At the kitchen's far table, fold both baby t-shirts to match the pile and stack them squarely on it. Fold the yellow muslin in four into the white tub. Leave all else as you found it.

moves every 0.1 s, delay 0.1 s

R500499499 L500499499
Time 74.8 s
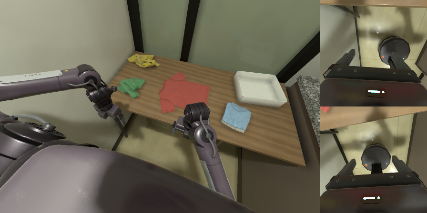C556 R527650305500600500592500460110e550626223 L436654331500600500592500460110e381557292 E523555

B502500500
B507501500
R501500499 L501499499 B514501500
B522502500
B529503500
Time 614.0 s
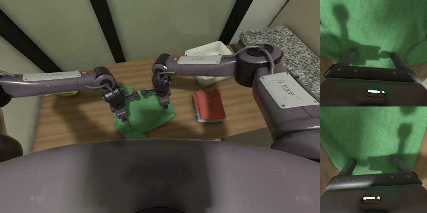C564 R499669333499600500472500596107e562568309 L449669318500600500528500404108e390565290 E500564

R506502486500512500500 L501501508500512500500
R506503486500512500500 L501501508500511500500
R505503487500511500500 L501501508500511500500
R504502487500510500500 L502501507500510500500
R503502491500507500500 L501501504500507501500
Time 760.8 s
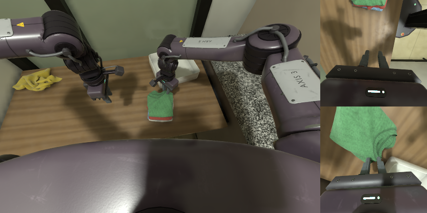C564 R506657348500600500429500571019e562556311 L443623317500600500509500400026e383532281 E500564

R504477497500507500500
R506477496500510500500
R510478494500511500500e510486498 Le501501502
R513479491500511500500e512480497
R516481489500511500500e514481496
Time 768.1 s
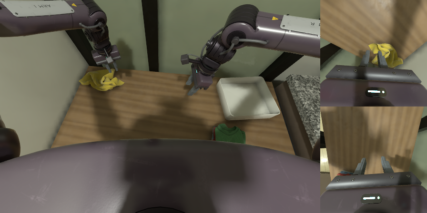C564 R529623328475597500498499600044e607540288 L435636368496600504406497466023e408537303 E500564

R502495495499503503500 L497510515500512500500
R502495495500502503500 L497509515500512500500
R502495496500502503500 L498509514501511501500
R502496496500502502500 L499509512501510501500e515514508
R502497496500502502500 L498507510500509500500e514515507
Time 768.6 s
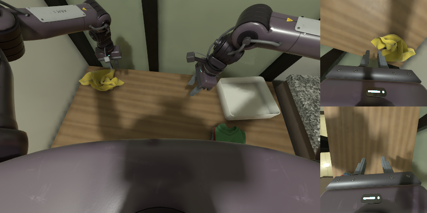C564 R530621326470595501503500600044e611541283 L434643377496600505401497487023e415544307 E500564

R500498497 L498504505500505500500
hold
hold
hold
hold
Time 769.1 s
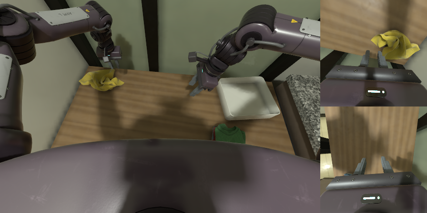C564 R530620326469595501504500600044e612541282 L434643378496600505400496492023e416545308 E500564

hold
R499499499
R498499499 L499500498
hold
hold
hold
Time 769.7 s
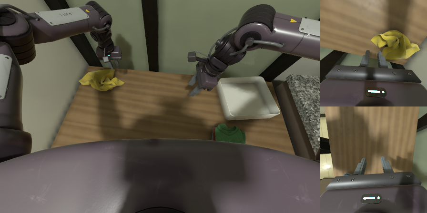C564 R530620326469595501503500600044e611541283 L433644378496600505400497492023e416545308 E500564

R500500499
R500504499e499504502 L500503498e504507501
R500511499e499511502 L500511498e504514501
R500517499e499519502 L499518498e504522502
R500523499e498521502 L500523498e505525502
R500525499e498522502 L500525498e506526502
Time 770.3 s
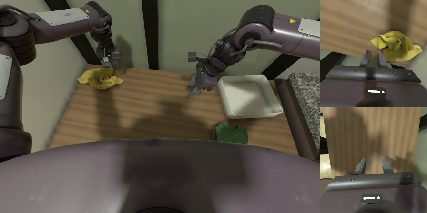C564 R530621326469595501503500600044e611541283 L433645378496600505400497492023e416546308 E500564

R499522499e498523502 L500522499e505525502
R500520498e499522502 L499519499e504524501
R500519498e499520502 L499518498e504522501
R500518498e498519502 L500518498e505521502
R499518499e498519502 L500517499e505521502
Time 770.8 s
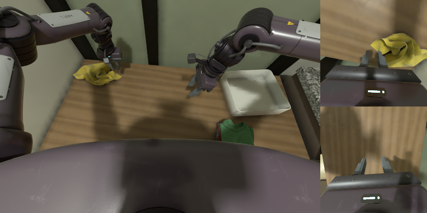C564 R530622326469595501503500600044e611542283 L433645378496600505400496492023e417546308 E500564

R500516499e499519502 L500516499e504521501
R500511499e499516501 L500511498e503517501
hold
L499500498
hold
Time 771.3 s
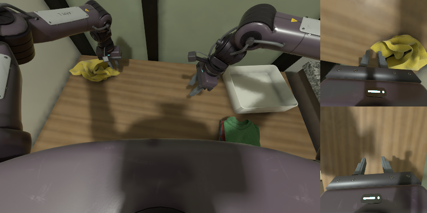C564 R530619326469595501504500600044e611541282 L433643378496600505400497491023e416545308 E500564

hold
hold
L497507499500497499500
L493514500499494499500
L492518500499493499500
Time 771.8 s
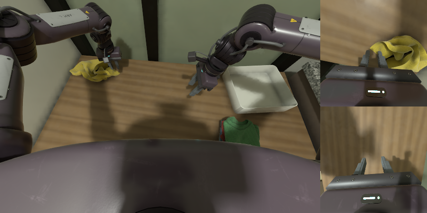C564 R530620326469595501503500600044e611541283 L432646379497600504401497488023e416546308 E500564

L495520500500493498500
L497520499500495499500
L499517498500498500500
L500510498
hold
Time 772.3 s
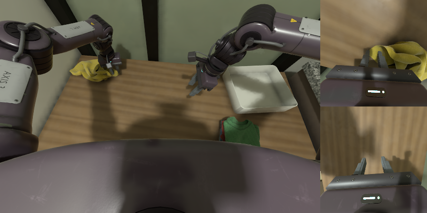C564 R530620326469595501503500600044e611541283 L430656379498600503402499480023e420555309 E500564

hold
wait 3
L500500498
L500502498
L500503498
L500502498
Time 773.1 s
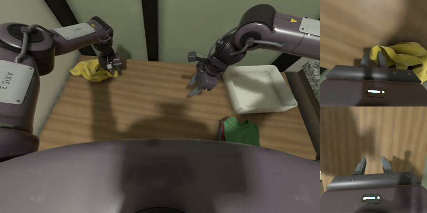C564 R530620326469595501504500600044e611541283 L430657379498600503402499480023e420555309 E500564

L500503498
hold
hold
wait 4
L499503498500500500495
hold
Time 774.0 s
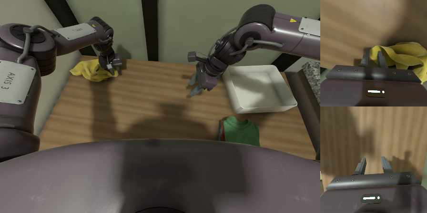C564 R530620326469595501503500600044e611541283 L430657380498600503402499480023e421556309 E500564

hold
hold
hold
hold
L498502498500500500495
hold
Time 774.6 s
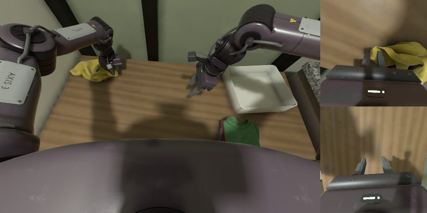C564 R530620326469595501503500600044e611541283 L430657380499600503402499480013e421556309 E500564

L498503497
hold
L498503497500499501496
hold
hold
hold
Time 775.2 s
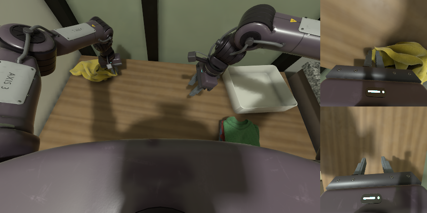C564 R530620326469595501503500600044e611541283 L430657380498600503402499479009e420556309 E500564

L498504497500500500497
hold
L498503497500501500504
hold
L498504497500500501495
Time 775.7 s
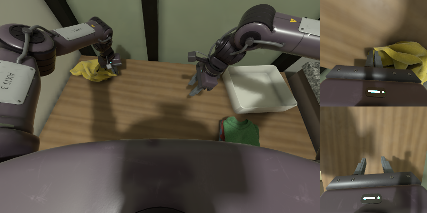C564 R530620326469595501504500600044e611541283 L430657380499600503402500480003e420556309 E500564

hold
L498503497
hold
hold
hold
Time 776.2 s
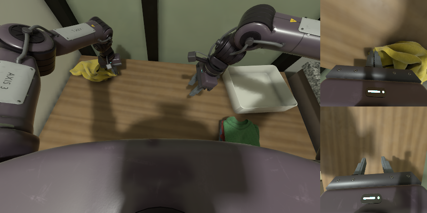C564 R530620326469595501503500600044e611541283 L430657380498600503402499480001e420555309 E500564

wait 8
L500491497499498500500
L500482495498496499500
L501475495499496499500
L502474493498495499500
L503472493497494499500
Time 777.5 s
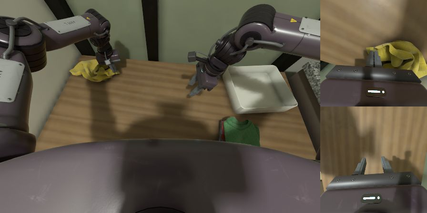C564 R530620326469595501503500600044e612541283 L431648378499600501404500474001e417550308 E500564

L504471493497493498500
L504471493496491498500
L505470492495490498500
L507469491495489497500
L508469490495489497500e506482500
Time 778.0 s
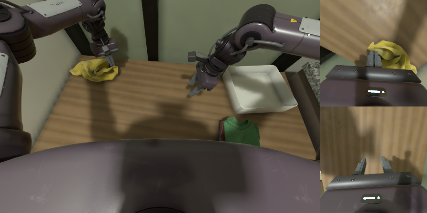C564 R530620326469595501503500600044e611541283 L433632375504600494410501457001e417542308 E500564

L508468490495488497500e509479500
L509467489495488497500e510480500
L510468489494487497500e510481499
L510469488494487497500e511481499
L510470488495487496500e506481497
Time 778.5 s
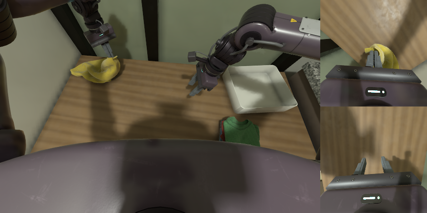C564 R530620326469595501503500600044e611541283 L438614370512598486422500437001e418530306 E500564

L511470488495488495500e504481495
L511470487495488494500e501482494
L512471487495487493500e497483492
L512472486495487493500e494485491
L512472486495488493500e491488491
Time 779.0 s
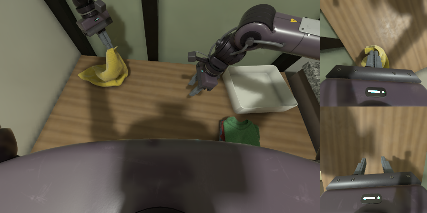C564 R530620326469595501503500600044e611541283 L444599365525595482438501421001e416520302 E500564

L513473487495487493500e489492491
L513474487495487493500e488493490
L513475486495488493500e486495490
L513475487496488493500e485497490
L513477488497489493500e483500489
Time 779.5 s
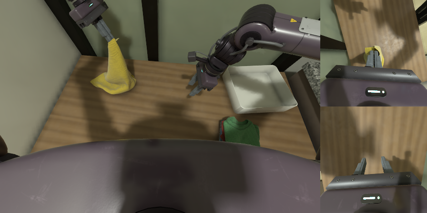C564 R530620326469595501503500600044e611541283 L452585358542589482459500409001e407515295 E500564

L513478488497490492500e481503489
L512479489497490492500
L512479489498490491500
L513480490499491491500
L512482490499491492500
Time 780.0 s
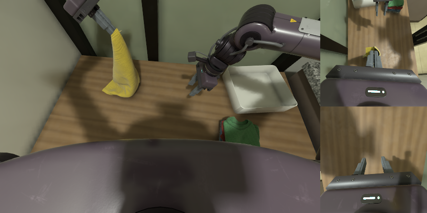C564 R530620326469595501503500600044e611541283 L459573353558580488478501403001e395517287 E500564

L511483490499491492500
L511483491499492493500
L510484491499493493500
L510486492499493493500
L509488492499494494500
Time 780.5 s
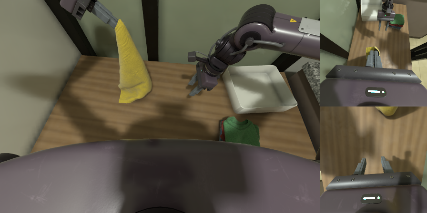C564 R530620326469595501503500600044e611541283 L465564348571571497495501400001e383526280 E500564

L508489493499495495500
L505493495499497497500
hold
hold
hold
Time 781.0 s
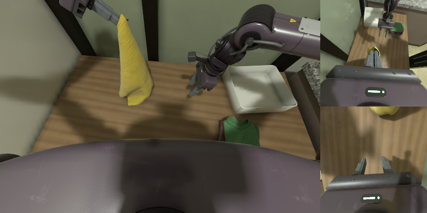C564 R530620326469595501503500600044e612541283 L467561346574567499500500400001e381529278 E500564

hold
hold
L501500499
hold
L501499499500499499500
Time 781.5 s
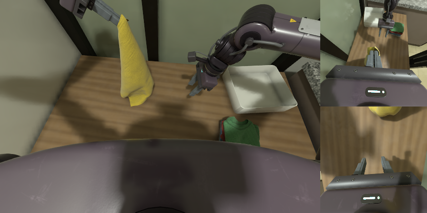C564 R530620326469595501503500600044e612541283 L468561347574567499499500400001e381529278 E500564

hold
L500499498500500500500
R500500499
L500498499
Re499499502 L500496499e502498503
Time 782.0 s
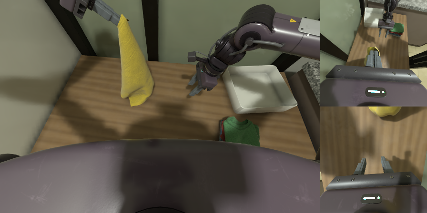C564 R530620326469595501504500600044e612541283 L468561346574567499500499400001e381529278 E500564

Re499497502 L500494499e502495503
Re499495502 L500492499e502492503
Re498494503 L501490498e501490503
Re498493503 L501488498e501488502
R500501499e498492503 L500487499e502486502
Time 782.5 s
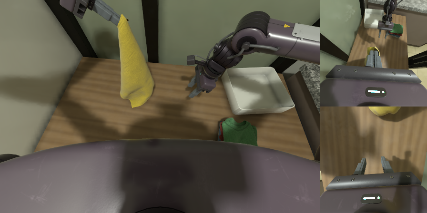C564 R530624326469595501504500600044e611543283 L468561346574567499500499400001e381530278 E500564

Re498492503 L500485499e502485502
Re498490504 L500482499e502483503
Re497489504 L500481498e501482503
Re497489504 L501481498e501481502
Re497489504 L501480498e502480502
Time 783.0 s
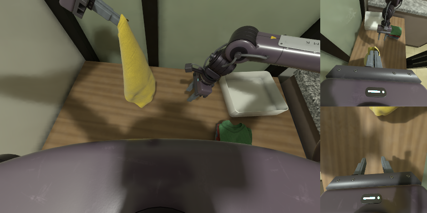C564 R530634326469595501503500600044e611547285 L468561346574567499500499400001e381531278 E500564

Re497489504 L500479499e502480502
Re497489504 L500478499e502480503
Re496489504 L500477498e502479503
Re496488505 L501477498e502478503
Re496488505 L501478499e502478502
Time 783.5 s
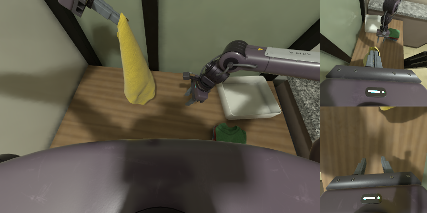C564 R530646326469595501503500600044e609551287 L468560346574567500500499400001e381529278 E500564

Re496489504 L500479499e502480502
Re496490504 L500479499e502481503
Re495490504 L501480498e502480503
Re495489504 L501480498e502479502
Re495489504 L500481498e502481502
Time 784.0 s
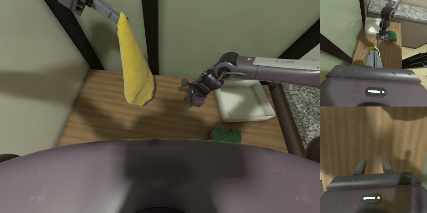C564 R530656326469595501503500600044e607556288 L468559346574567499500499400001e381529278 E500564

Re495490504 L500482498e502482503
R500498499e495490504 L500483499e501481503
Re494489504 L500484499e501481502
Re494491504 L500487498e501484502
Re496493503 L501488498e502488502
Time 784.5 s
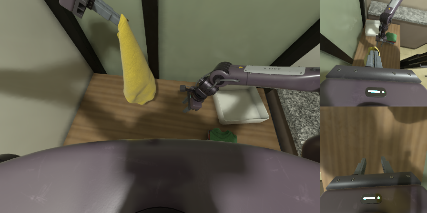C564 R530666326469595501503500600044e605561290 L468561346574567499500499400001e381530278 E500564

Re497495502 L501490499e502491503
L500491499e502492503
L500493499e502494503
R501499498 Le501497502
hold
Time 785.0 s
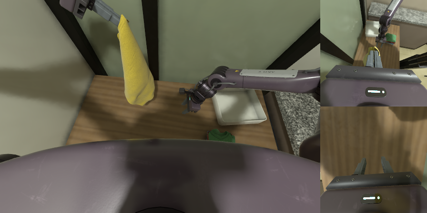C564 R530670326469595501503500600044e604562290 L468561346574567500500499400001e381529278 E500564

hold
hold
hold
hold
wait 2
R500498502500500504505
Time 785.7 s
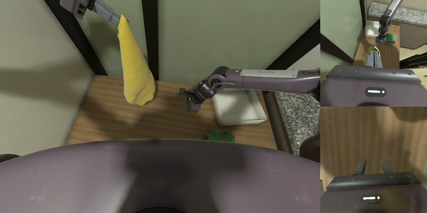C564 R530670326469595501503500600044e604562290 L468561346574567500500499400001e381529278 E500564

R499496505500500508500
R499494507501500510500 L501499498
R498493509501500512500
R497493510500500513500
R497493511500500514500
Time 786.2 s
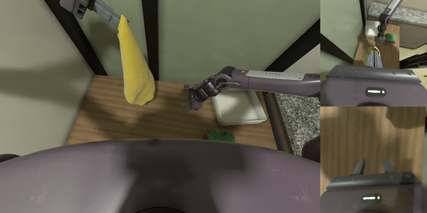C564 R529668329455590502503500600049e607563287 L468561346574567499500499400001e381529278 E500564

R496491512501499515500
R495490513501499515505
R495490514501500515500
R495490515500500515500
R495489515500499515500
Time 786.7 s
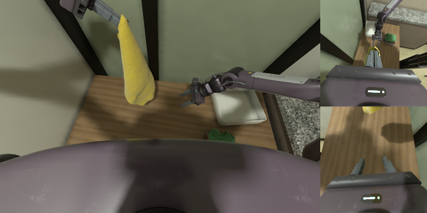C564 R527663338431572502503500600054e608567284 L468561346574567499500499400001e381529278 E500564

R494489515501499514500
R493490514501500513500
R492489514500500512500
R493491513500499510500
R494492511500499509500
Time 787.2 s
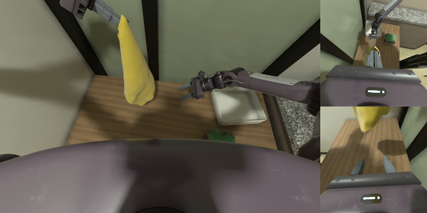C564 R523657347415552501501500600054e604572286 L468561346574567499500499400001e381529278 E500564

R497495506500500505500
hold
R500499498
hold
hold
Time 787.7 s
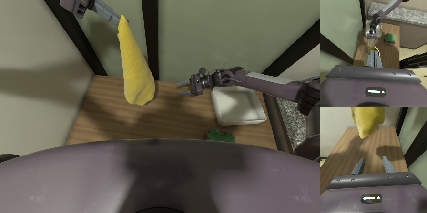C564 R522656349412547500501500600054e603574286 L468561346574567499500499400001e381529277 E500564

hold
B496501496
B483503486
B468505474
B458507466
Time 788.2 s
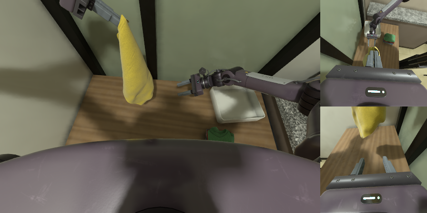C565 R522657347412547500501501600054e604573282 L468562345574567499500498400001e380529273 E500564

B457507465
B465506472
B482503486
hold
R498505511499500500500
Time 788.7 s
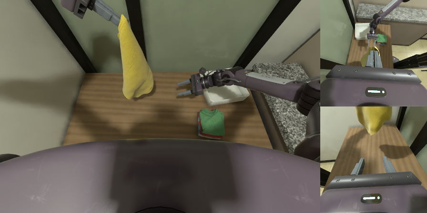C563 R522655352412547501501499600054e603574292 L467560348574567500500501400001e380530283 E500564

hold
hold
hold
hold
hold
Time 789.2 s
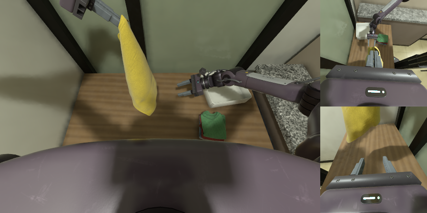C564 R522656349412547501501500600054e604574286 L468560346574567500500500400001e380530277 E500564

hold
hold
L500501502
R500500498 L500500497
R500504496e499507501 L500504494e501506501
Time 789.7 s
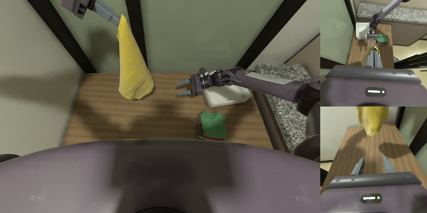C564 R522656349412547501501500600054e603574285 L468561346574567499500499400001e381529277 E500564

R500512496e498516501 L500512495e502514503
R501520498e496522502 L500520498e502520504
R501524501e494523504 L500524501e502521504
R499522501e496522503 L500522501e502520503
R499520499e498521502 L500520499e502520502
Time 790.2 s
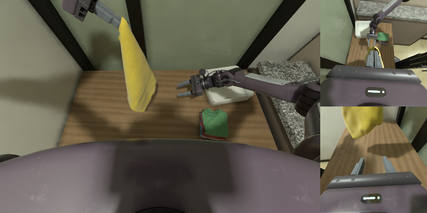C564 R522658349412547501501500600054e603575287 L467563346574567499500499400001e380530277 E500564

R500520498e498522502 L501521497e502521502
R501519498e498522502 L501520497e502521503
R500519498e497522502 L500519498e502520503
R500518499e497521502 L500518499e502519503
R500515500e499518502 L500515499e503517503
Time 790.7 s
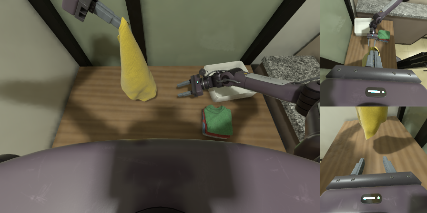C564 R522658349412547501501500600054e603575287 L468563346574567500500500400001e380530278 E500564

R500508500e500512501 L500508499e503511503
hold
hold
hold
R500500498
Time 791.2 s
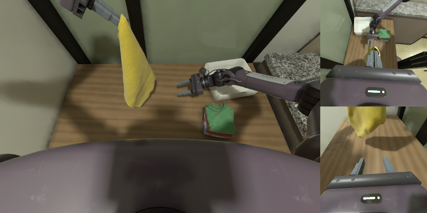C564 R522656349412547501501500600054e604574286 L468561346574567500500499400001e381529278 E500564

hold
hold
hold
hold
hold
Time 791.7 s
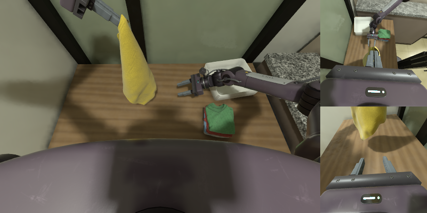C564 R522656349412547501501500600054e603574286 L468561346574567499500499400001e381529278 E500564

hold
hold
hold
hold
hold
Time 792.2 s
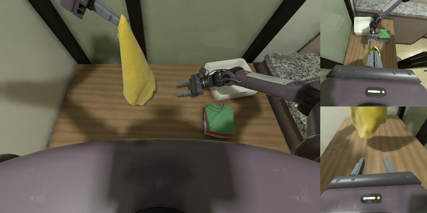C564 R522656349412547501501500600054e603574286 L468561346574567500500499400001e381529278 E500564

hold
hold
hold
hold
hold
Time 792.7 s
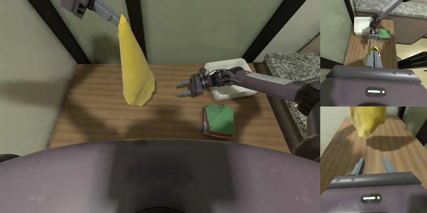C564 R522656349412547501501500600054e603574286 L468561346574567500500499400001e381529278 E500564

hold
hold
hold
hold
hold
